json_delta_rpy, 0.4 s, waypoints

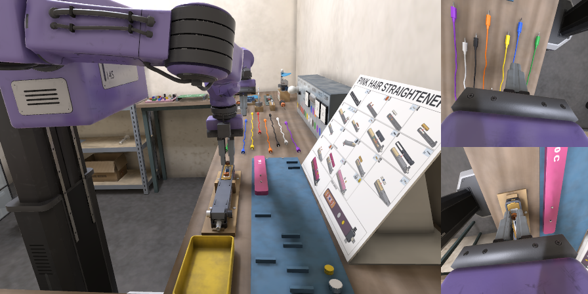R 359 77 62, 0 0 -100, 100 -2 0, 13. L 403 415 121, -1 -34 -94, -100 2 0, 0. Base. Camera 423 -661 348, -10 94 -32, 99 9 -7

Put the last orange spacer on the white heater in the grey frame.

{"right": {"position": {"x": 0.0, "y": -1.8, "z": -3.4}, "rotation": {"roll": -0.2, "pitch": 0.2, "yaw": 0.0}, "grip": 0.00}, "left": {"position": {"x": -0.5, "y": -0.6, "z": 0.3}, "rotation": {"roll": -0.1, "pitch": -0.2, "yaw": 0.1}}}
